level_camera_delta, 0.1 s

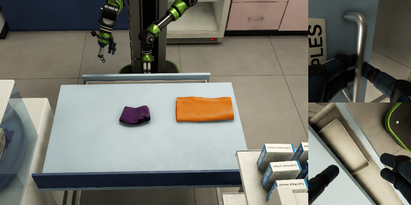R -239 1179 1338, 0 100 0, 46 0 89, 56, tips 0 -37 146, 12 36 147, -12 36 147. L -37 1404 1397, 1 57 -82, -1 82 57, 0, tips 0 5 143, 12 -5 145, -12 -4 145. Base. Camera 1433, 0 76 65, 100 0 0

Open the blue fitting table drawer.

R500500500500500500499t500500500i500500500m500500500 L499498567498500500500t500479487i500516491m500516491 B500500500
